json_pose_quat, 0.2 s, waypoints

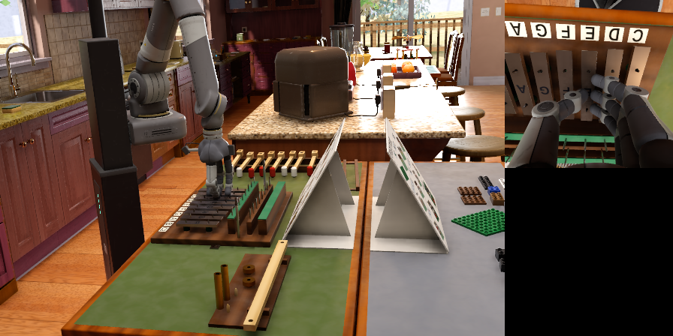R 155 -352 64, 0 0 -100, 60 80 0, 3, tips 0 -13 176, 30 12 178, 0 13 178, -30 14 177. Base. Camera -430 -1982 627, 38 88 -27, 91 -41 -6
{"arm": {"position": [0.155, -0.352, 0.064], "rotation": [0.001, -0.317, -0.948, -0.001], "gripper": 0.003, "thumb": [0.000, -0.013, 0.176], "index": [0.030, 0.012, 0.178], "middle": [0.000, 0.013, 0.178], "ring": [-0.030, 0.014, 0.177]}, "base": [0.000, 0.000, 0.000]}

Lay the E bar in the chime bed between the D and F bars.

{"arm": {"position": [0.155, -0.352, 0.063], "rotation": [0.000, -0.317, -0.948, -0.001], "gripper": 0.000, "thumb": [0.000, -0.010, 0.173], "index": [0.030, 0.013, 0.176], "middle": [0.000, 0.013, 0.176], "ring": [-0.030, 0.015, 0.176]}}
